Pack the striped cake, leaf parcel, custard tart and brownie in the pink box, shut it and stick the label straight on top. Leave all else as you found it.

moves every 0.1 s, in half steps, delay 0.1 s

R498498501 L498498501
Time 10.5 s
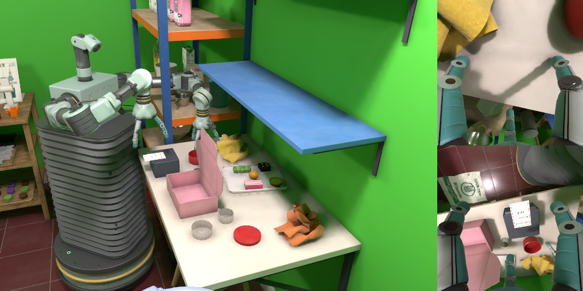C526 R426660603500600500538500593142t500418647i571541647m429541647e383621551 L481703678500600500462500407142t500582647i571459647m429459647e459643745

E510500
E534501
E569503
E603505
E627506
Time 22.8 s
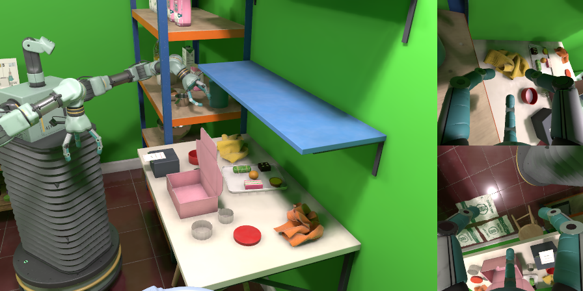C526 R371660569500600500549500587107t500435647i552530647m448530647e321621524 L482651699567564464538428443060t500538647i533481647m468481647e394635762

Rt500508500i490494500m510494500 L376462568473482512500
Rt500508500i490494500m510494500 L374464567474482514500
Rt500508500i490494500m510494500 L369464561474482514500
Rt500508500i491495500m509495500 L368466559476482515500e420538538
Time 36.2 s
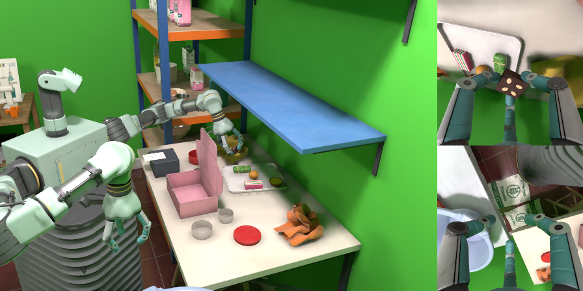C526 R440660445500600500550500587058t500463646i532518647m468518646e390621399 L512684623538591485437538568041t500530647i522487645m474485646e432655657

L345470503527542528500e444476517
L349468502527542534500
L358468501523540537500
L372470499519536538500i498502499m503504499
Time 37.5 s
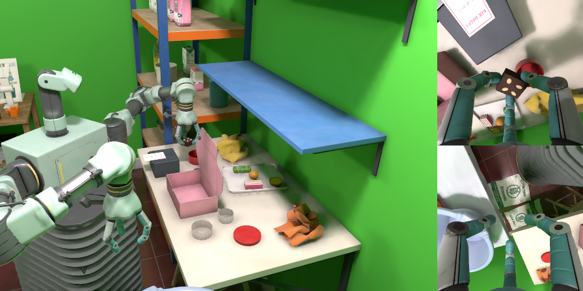C526 R440660445500600500550500587058t500463646i532518646m468518646e390620399 L466675625500600500467500594041t500530647i522487645m474485646e411640662

B502497505
B508487519
B517474538
B524465552
B525464554
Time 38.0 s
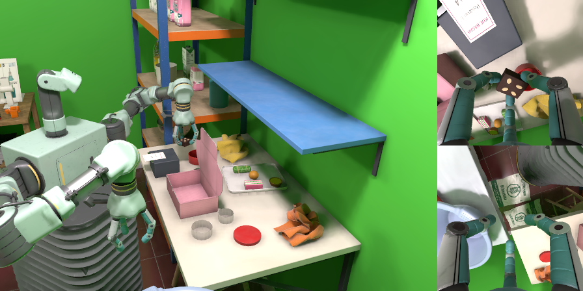C526 R444659444500600499545501589058t500463646i532518647m468518646e396621395 L461676626500600500462500592041t500530647i522487645m474485646e405640659

B520470544
B512483525
hold
hold
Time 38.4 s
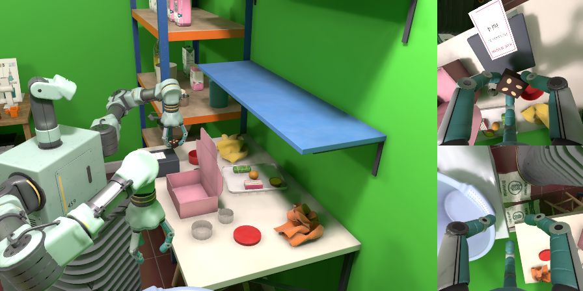C526 R456661436499600501534499594058t500463646i532518647m468518646e414620386 L451674619500600501451499587041t500530647i522487645m474485646e390640648

Li497502499m503503499
hold
hold
hold
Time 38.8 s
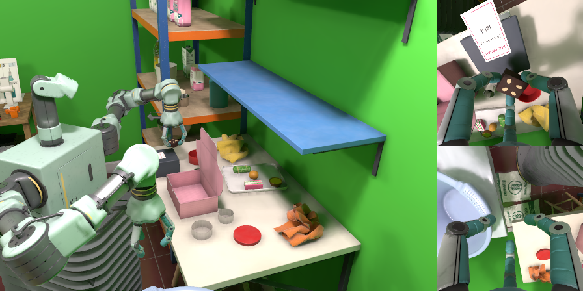C526 R456659440500600500534500594058t500463646i532518647m468518646e414620386 L450676622500600500451500587041t500530647i522487645m474485647e390640649

hold
hold
hold
hold
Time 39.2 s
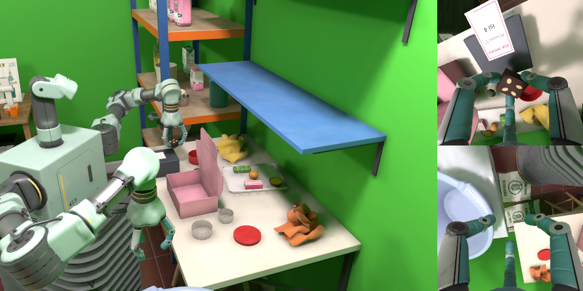C526 R456660438500600500534500594058t500463646i532518647m468518646e414620386 L451675621500600500451500587041t500530647i522487645m474485647e391640649

hold
hold
L498496495500502500500
L501496489501504498500
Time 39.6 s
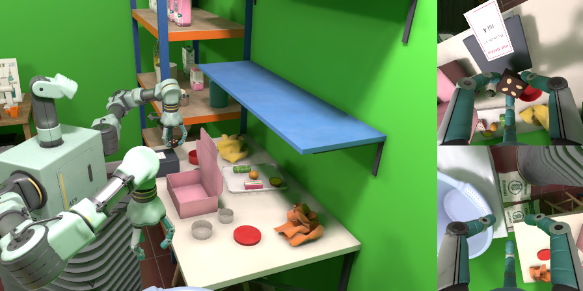C526 R456660439500600500534500594058t500463646i532518647m468518646e414620386 L451675621500600500451500587041t500530647i522487645m474485647e391640649

L507492474500510496500
L516488454502518492500
L526486426503528490500
L536484404504538488500
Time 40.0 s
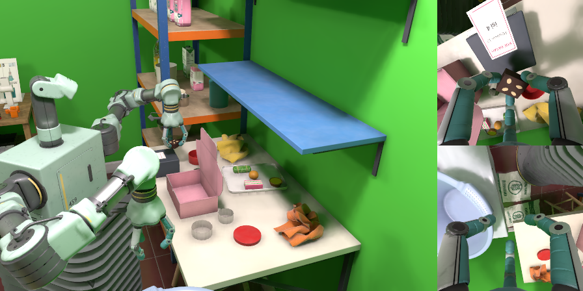C526 R456660439500600500534500594058t500463646i532518647m468518646e414620386 L452674618502600500455501589041t500530647i522487645m474485647e393641649

L547486382505544487500
L557486369506548485500
L565494362506548485500
L568500361507546488500
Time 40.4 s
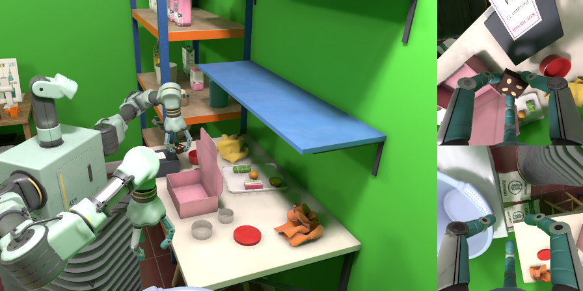C526 R456660439500600500534500594058t500463646i532518647m468518646e414620386 L460673600510599502478500598041t500530647i522487645m474485647e412640647

L569508367507542490500
L570516374508538493500
L563522391506532492500e629496424
L555526409506526494500e600496431
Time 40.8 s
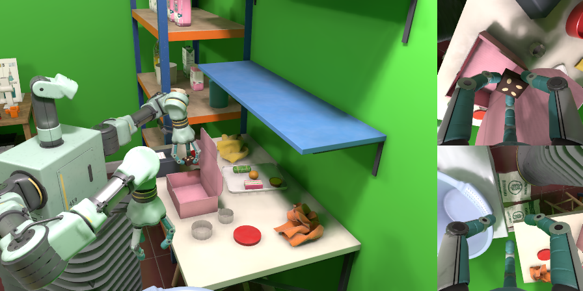C526 R456660439500600500534500594058t500463646i532518647m468518646e414620386 L472674577517599504504496600041t500530647i522487645m474485647e441638637

L538526438503518495500e565504451
L524522460502510496500e541508470
L510514481e521508482
L502506492500502500500e509500491
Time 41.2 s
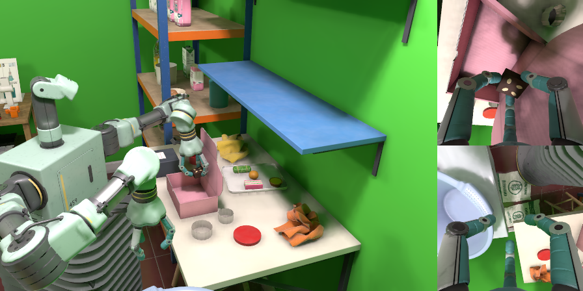C526 R456660439500600500534500594058t500463646i532518647m468518646e414620386 L480679564519598504516492598041t500530647i522487645m474485647e454639628

L499502497500502500500t500495498i498503499m503502499
hold
hold
hold
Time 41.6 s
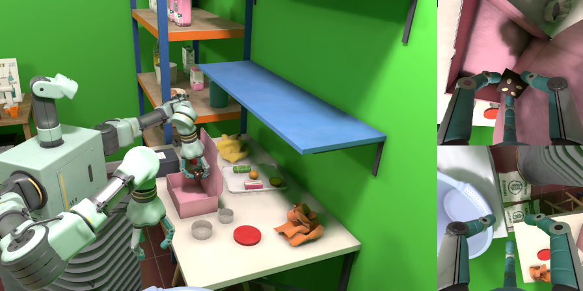C526 R456660439500600500534500594058t500463646i532518647m468518646e414620386 L481680563520598504517492598041t500530646i522487645m474484647e455639627

L496510500
L497526501
L497554501
L498572499m503504499
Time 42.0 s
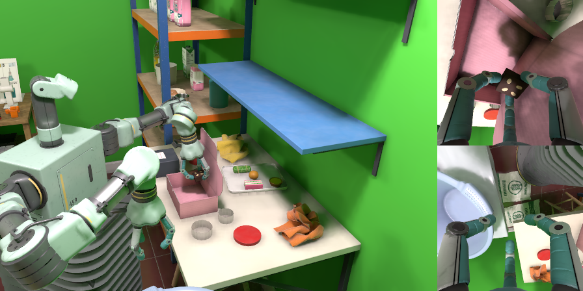C526 R456660439500600500534500594058t500463646i532518647m468518646e414620386 L481682563520598504517492598041t500529646i522487645m474484647e455640627

L498582499
L498578499
L498560499
L496538498t500497499i498502499
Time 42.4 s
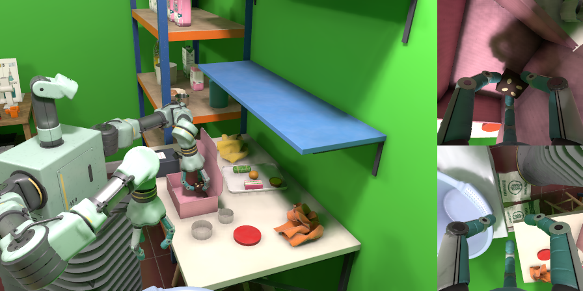C526 R456660439500600500534500594058t500463646i532518647m468518646e414620386 L481695563520598504517492598041t500530646i522487645m474484647e453645628

L496518498t500499500i499501500m501501500
Lt500501500i501500500m499500500
Lt500502500i502499500m498499500
Lt500503500i503498500m497498500
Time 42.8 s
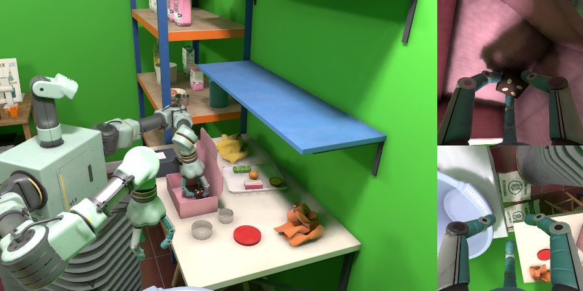C526 R456660439500600500534500594058t500463646i532518647m468518646e414620386 L481700563520598504517492598042t500530647i522487645m474484647e453647629

Lt500504500i504497500m496498500
Lt500506500i508495501m495497500
Li507496501m496498500
Li506497501m498499500
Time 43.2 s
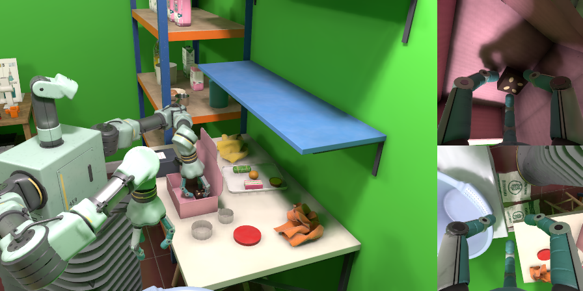C526 R456660439500600500534500594058t500463646i532518647m468518646e414620386 L481701563520598504517492598053t500536647i527484645m469481647e453647629

hold
hold
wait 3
L498492499
L498486499
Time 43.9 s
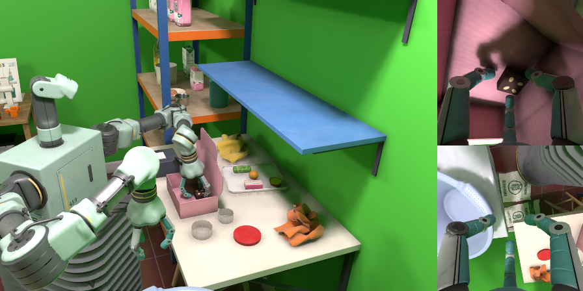C526 R456660439500600500534500594058t500463646i532518647m468518646e414620386 L481701563520598504517492598060t500538647i533481646m467480647e453647629

L496472498
L494458499
L488438501
L483424507500502500500
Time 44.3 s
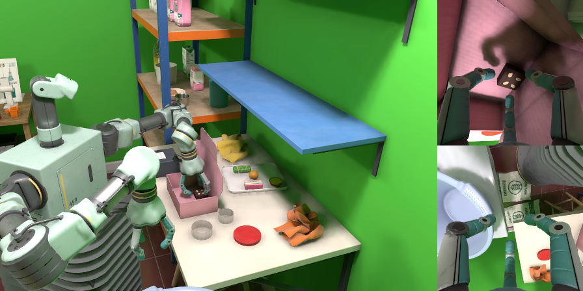C526 R456660439500600500534500594058t500463646i532518647m468518646e414620386 L481696563520598504517492598060t500538647i533481646m467480647e453646629

L472414523499506502500
L461414543497508505500
L450424573496514507500
L444438599495518509500t500504500i503498500m497499500
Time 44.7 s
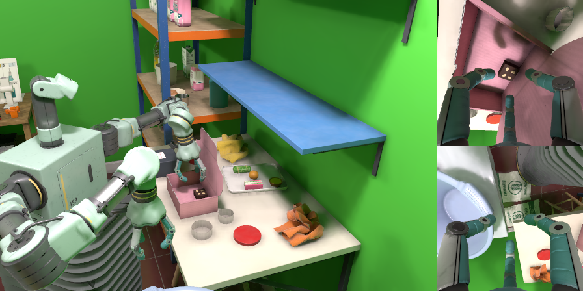C526 R456660439500600500534500594058t500463646i532518647m468518646e414620386 L476682568518598502520494598060t500538647i533481646m467480647e450641631

L443454624494524511500
L445468636493526510500i503498500
L454480645491528509500t500501500e328510553
L466490648490530506500e338508536
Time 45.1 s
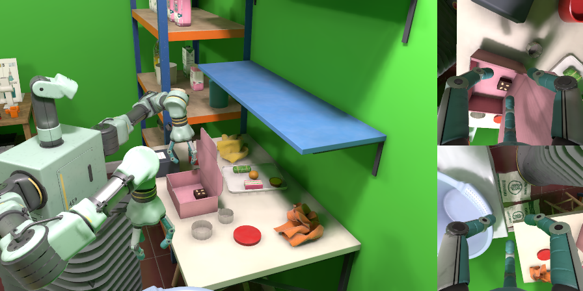C526 R456660439500600500534500594058t500463646i532518647m468518646e414620386 L467675588513599496534499594067t500542647i536479646m465479647e426639644

L489502644491532504500e376506520
L510516633492532502500
R498498499 L542530611495530502500
L570544585497528501500
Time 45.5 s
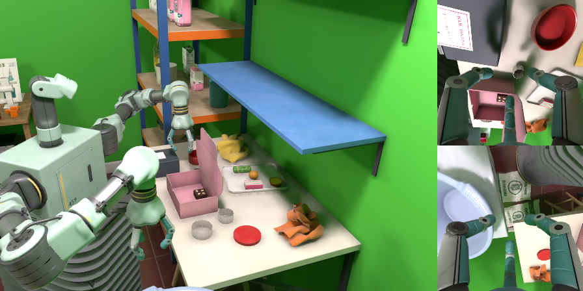C526 R456660439500600500534500594058t500463646i532518647m468518646e414620386 L466676612509599488550506586067t500542647i536479646m465479647e402640649

L600554554500526500500
L623558530504526500500
L639552504506524501500
L647542488511524501500
